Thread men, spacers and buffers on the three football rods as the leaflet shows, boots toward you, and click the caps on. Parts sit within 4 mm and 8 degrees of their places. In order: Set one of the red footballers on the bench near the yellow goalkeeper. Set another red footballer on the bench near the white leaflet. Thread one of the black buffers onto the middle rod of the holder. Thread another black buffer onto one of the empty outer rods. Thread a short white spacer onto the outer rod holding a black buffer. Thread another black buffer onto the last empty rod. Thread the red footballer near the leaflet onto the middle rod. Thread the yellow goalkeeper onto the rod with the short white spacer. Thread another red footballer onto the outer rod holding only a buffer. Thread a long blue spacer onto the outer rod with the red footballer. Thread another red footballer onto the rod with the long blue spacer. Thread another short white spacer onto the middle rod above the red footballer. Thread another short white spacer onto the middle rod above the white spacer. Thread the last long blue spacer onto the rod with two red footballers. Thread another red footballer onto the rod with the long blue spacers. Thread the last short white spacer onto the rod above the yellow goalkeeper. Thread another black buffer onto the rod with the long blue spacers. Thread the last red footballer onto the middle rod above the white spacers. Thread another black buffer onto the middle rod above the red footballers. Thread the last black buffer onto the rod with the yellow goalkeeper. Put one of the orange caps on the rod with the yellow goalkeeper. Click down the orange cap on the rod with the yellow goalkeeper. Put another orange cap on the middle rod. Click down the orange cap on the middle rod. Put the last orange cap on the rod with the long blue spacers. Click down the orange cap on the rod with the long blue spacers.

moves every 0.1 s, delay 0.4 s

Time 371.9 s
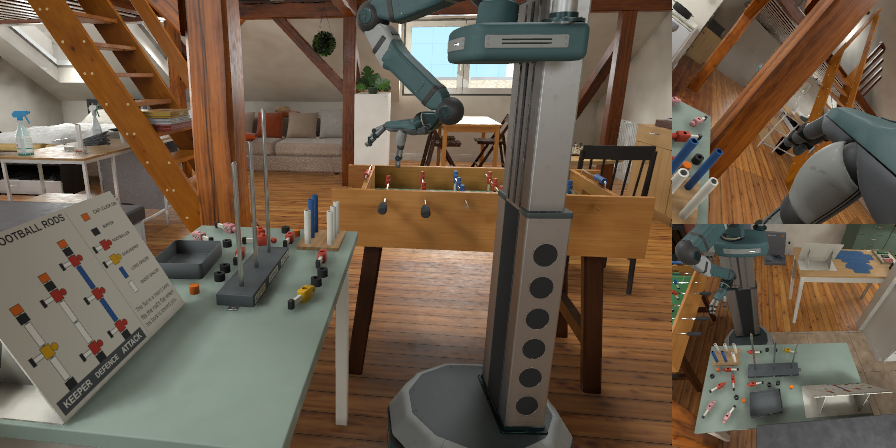C516 R539550626461589525430454555096t515488623i521606624m504606625e531454637

hold
R494499498499498499500
R485496495497495497500t500501500i500499500m500499500
R472493491495492494500t500504501i500498501
R461490488493490492500t500514503i500491502m500495500
R455486484492489489500t500505501i500494501m500495500
R452482481492488488500t500504500i500495500m500494500
R454476478493489487500t500501499i500497499m500495500
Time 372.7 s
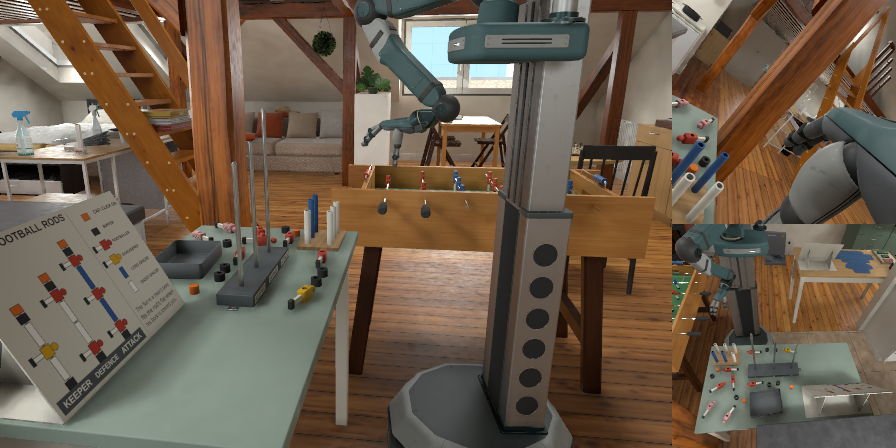C516 R531548623464592517423461551096t515490624i521604625m504606625e527445633

R458470476493490486500t500503500i500496500m500494500
R464464474494491486500t500504500i500495500m500495500
R469460473494492486500t500506500i500495500m500494500
R474457472495493487500t500509500i500496500m500490500
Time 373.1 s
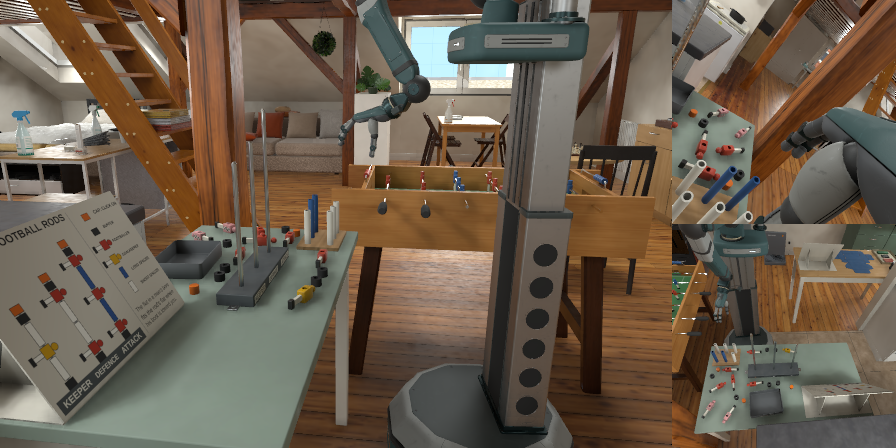C516 R514542616477597504412477542086t515497625i521597625m504599625e524415618

R476455472496493487500t500505500i500494500m500494500
R479455472496493487500t500509500i500495500m500490500
R480455472497494487500t500505500i500494500m500494500
R482457473497495488500t500502500i500498500m500499500
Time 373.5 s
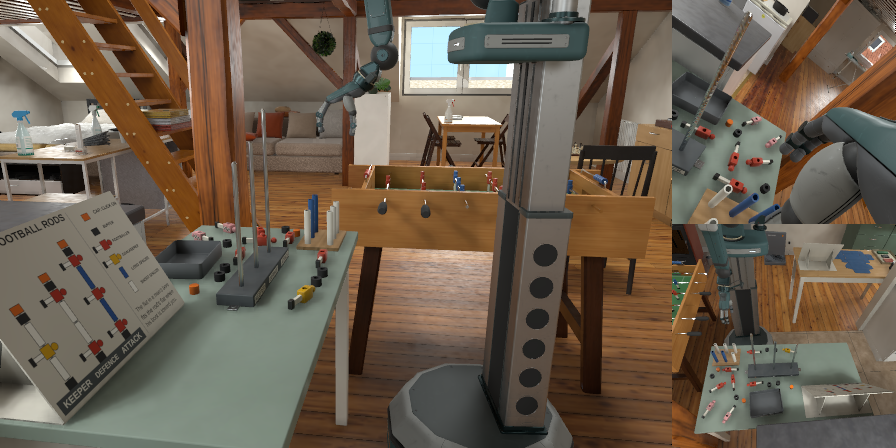C516 R501526606496600493405498532073t515503625i521591625m504592625e535386603

R484461475498495489500t500511499i500491499m500497499
R487469480499496491500t500503500i500495500m500495500
R490478486499497493500t500504500i500495500m500495500
R494488491t500502500i500496500m500496500
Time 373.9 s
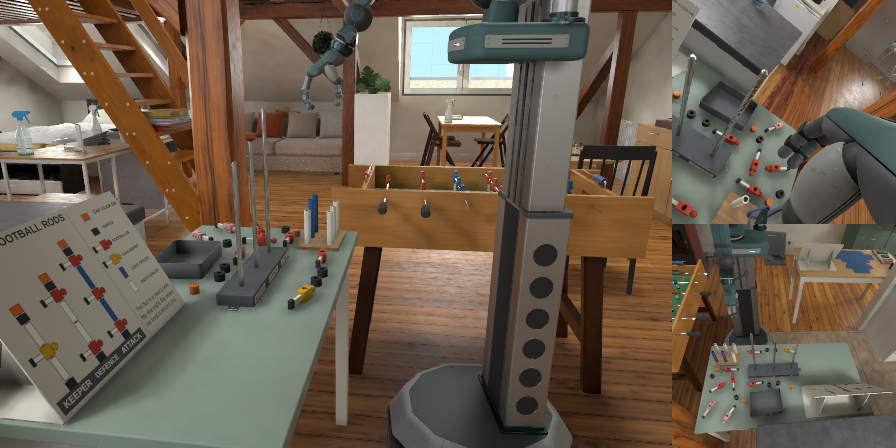C516 R493507595514598489404516524059t515510625i521585625m504583625e550371593

Rt500507499i500495500m500499500
Rt501520497i500487499m500494499
Rt500506500i500496500m500497500
Rt500495500i500503500m500499500
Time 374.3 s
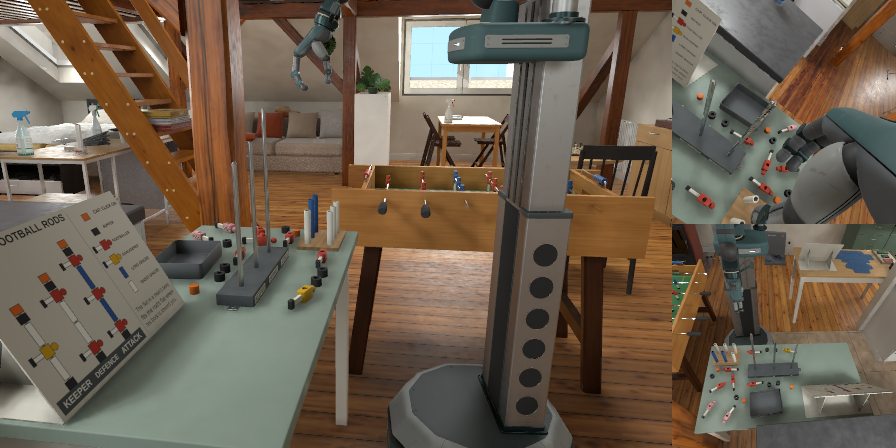C516 R489497589524596488405526519047t515516624i521578625m504579625e556367590

hold
Rt500492501
Ri500501500
R500499500
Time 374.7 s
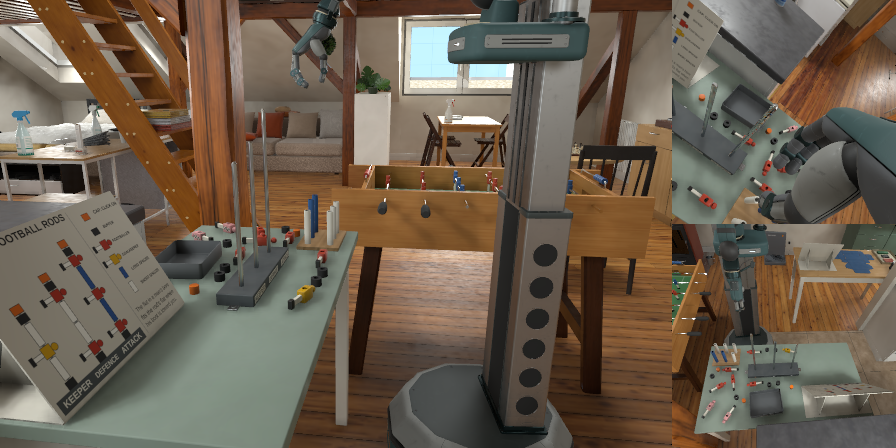C516 R489497588524596488405526519034t515525624i521572625m504575625e556367590

Re503502500
hold
Re506504500
Re508505500
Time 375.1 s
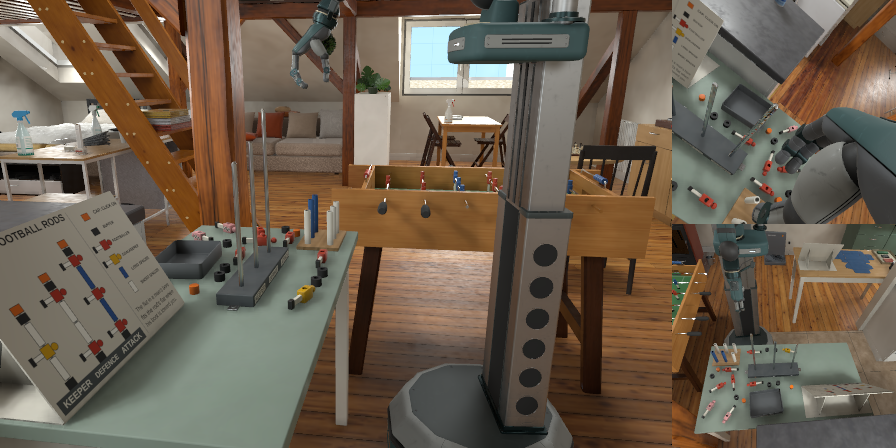C516 R489497588524596488405526519045t515517625i521576625m504576625e556367590

Re509507500
Re509507500
Re510508500
Re511509500
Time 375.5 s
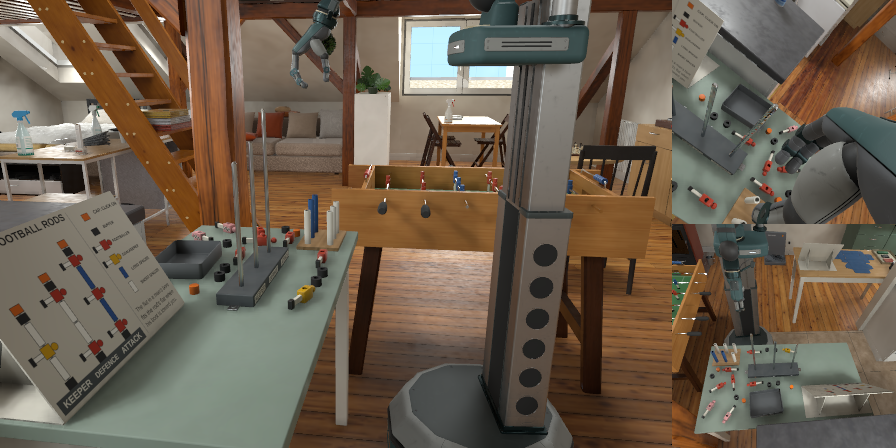C516 R489497588524596488405526519045t515517625i521576625m504576625e558369590

Re512510500
R500499500e513511500
Re514513500
Re514514500
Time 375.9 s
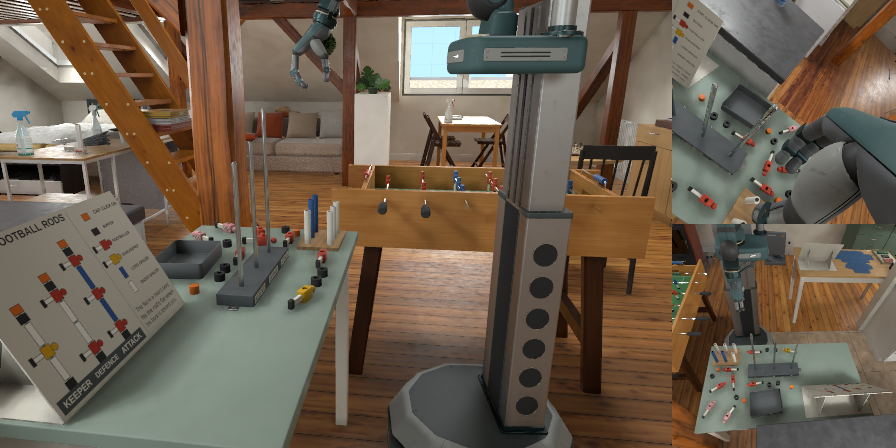C516 R489497588524596488405526519045t515517625i521576625m504576625e562372590

Re514515500
Re514515500
Re514516500
Re514517500
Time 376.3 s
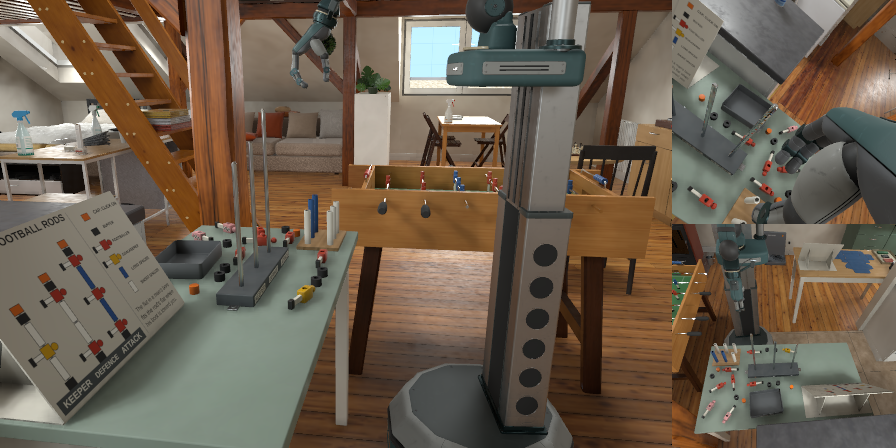C516 R489497588524596488405526519045t515517625i521576625m504576625e568377589

Re514518500
Re513518500
Re513518500
Re512518500
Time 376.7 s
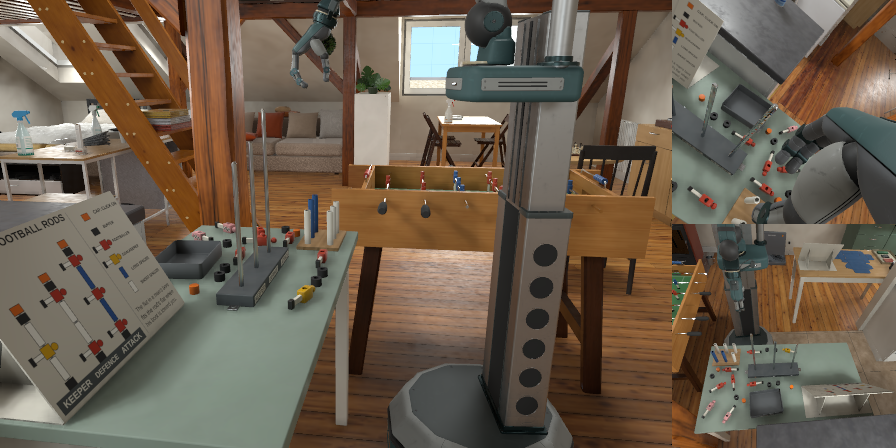C516 R489497588524596488405526519045t515517625i521576625m504576625e574384589

Re511518500
Re510518500
Re510519500
Re510520500
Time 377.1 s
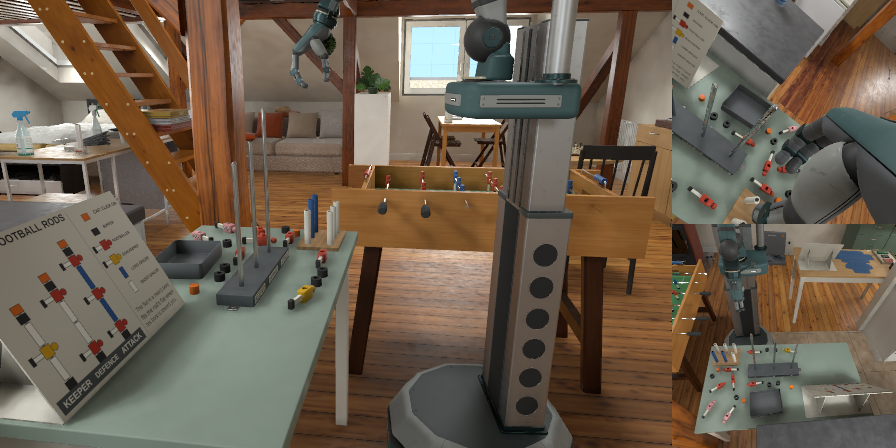C516 R489497588524596488405526519045t515517625i521576625m504576625e579391589

Re510520500
Re509520500
Re508520500
Re508520500
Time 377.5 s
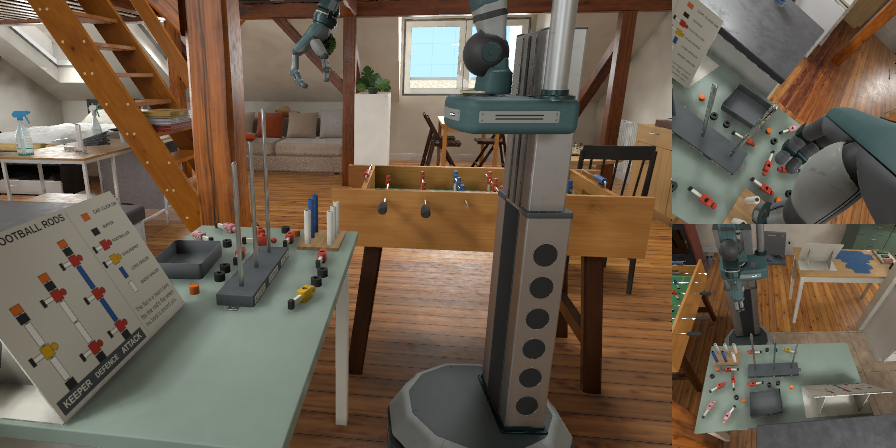C516 R489497588524596488405526519045t515517625i521576625m504576625e584399589

Re507520500
Re507520500
R500500500e506520500
Re505520500
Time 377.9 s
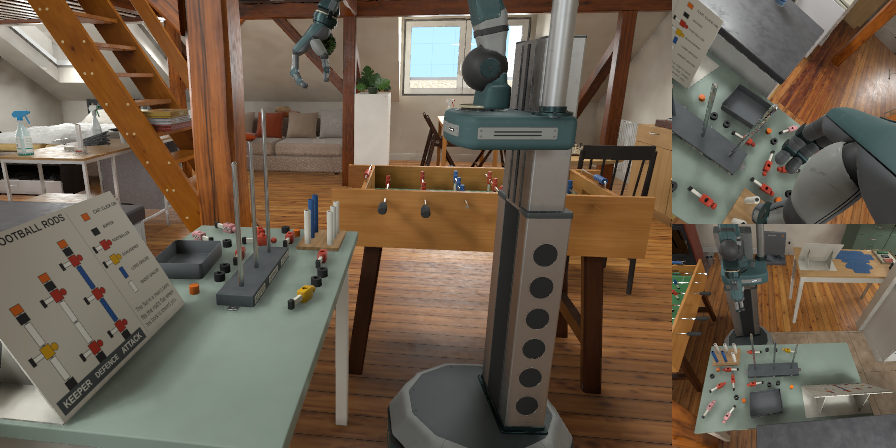C516 R489497588524596488405526519045t515517625i521576625m504576625e587408588

Re505520500
Re504518500
R500500500e503515500
Re502512500
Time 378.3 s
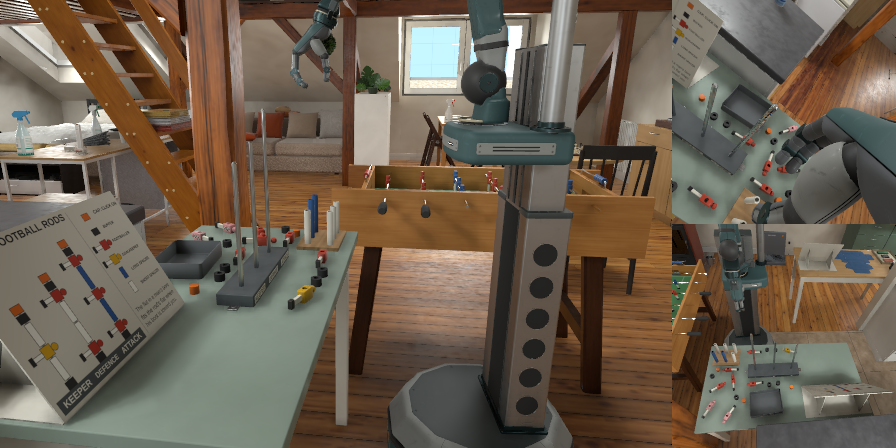C516 R489497588524596488405526519045t515517625i521576625m504576625e590416588

Re501510500
R500501500e501509500
Re500507500
hold
